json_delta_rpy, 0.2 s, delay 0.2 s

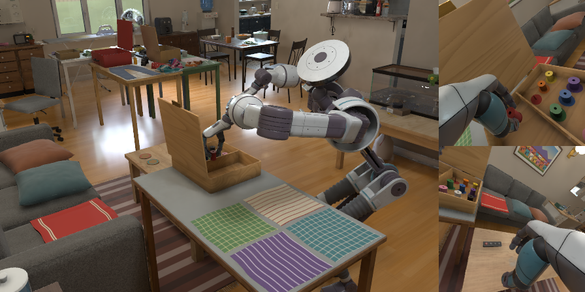R 453 -525 140, 0 0 -100, 100 0 0, 59, tips 21 18 153, 30 97 155, 6 97 155. L 690 16 143, 0 1 -100, -99 -14 0, 22, tips 21 -36 153, 30 -78 154, 6 -79 154. Base. Camera 804 1726 915, -8 -91 -40, -100 10 -3

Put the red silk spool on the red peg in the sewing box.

{"right": {"grip": 0.50}, "left": {"position": {"x": 23.5, "y": -18.2, "z": -0.9}, "rotation": {"roll": 0.0, "pitch": 0.3, "yaw": 6.5}, "grip": 0.06}}
